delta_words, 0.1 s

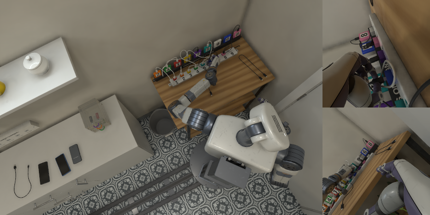R 484 1415 454, -92 -2 40, 40 -1 92, 96, tips 15 -12 123, 21 106 124, 4 106 125, -13 107 122, -28 104 102. L 182 1377 841, -43 38 82, -87 7 -49, 2, tips 18 -34 106, 19 -57 109, 7 -44 65, -10 -42 57, -21 -41 52. Base. Camera 2256, -13 94 32, 99 13 0

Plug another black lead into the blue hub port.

R right 0r500500500 L down 5 tipaway 0 close 2t501494498i501507496m500499498r499499499l500499499 B500500500
